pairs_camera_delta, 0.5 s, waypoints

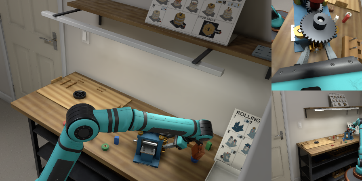R 160 263 1323, -66 36 66, 24 -73 64, 50. Base. Camera 1014, 9 -84 -53

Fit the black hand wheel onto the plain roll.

position x=+47 y=-56 z=-18 rotation rx=-5.0 ry=+3.0 rz=+0.6 grip=+40 | base forward=+0 left=+0 turn_left=+0.0
